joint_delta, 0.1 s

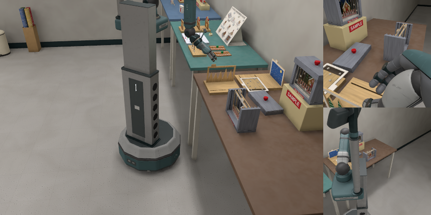R joints 94 47 130 -48 56, 62 -508 210, 47 -44 -76, -71 -70 -4, 21, tips 15 29 124, 21 65 126, 4 64 125. Torso joints 880. Base. Camera -1643 -1184 974, 71 45 -54, 54 -84 0

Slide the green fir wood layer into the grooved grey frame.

R498515493493501507t500496500i500504499m500504500 B500500500
